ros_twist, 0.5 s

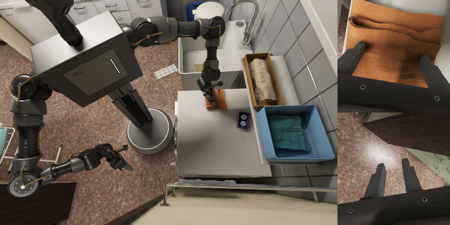R 453 -162 95, 53 18 -83, 78 27 56, 28. L 319 551 28, 22 35 -91, 86 -51 1, 93. Base. Camera 682 107 1042, -40 10 -91, 50 86 -12

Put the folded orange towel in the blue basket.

right_twist: {linear: {x: 0.000, y: 0.000, z: 0.000}, angular: {x: 0.00, y: 0.00, z: 0.00}}
right_gripper: {position: 0.028}
left_twist: {linear: {x: -0.058, y: 0.034, z: 0.000}, angular: {x: 0.00, y: 0.00, z: 0.00}}
left_gripper: {position: 0.094}
cmd_vel: {linear: {x: 0.000, y: 0.000}, angular: {z: 0.000}}
